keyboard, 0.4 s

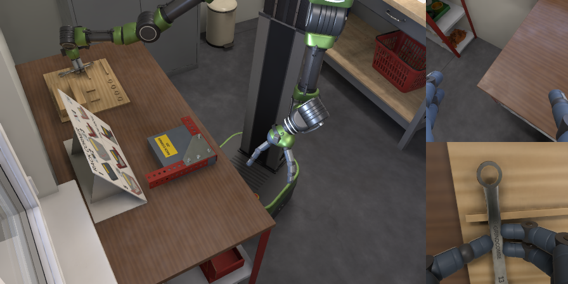R -583 1220 1531, 9 100 0, 49 -4 -87, 7, tips 0 -13 127, 12 12 130, -12 12 130. L 233 1037 816, -26 77 -59, -85 11 52, 126, tips 0 75 145, 12 -74 147, -12 -74 147. Base. Camera 1229, 3 74 67, 100 -4 0

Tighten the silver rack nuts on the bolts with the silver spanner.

R> a1 w1 x7
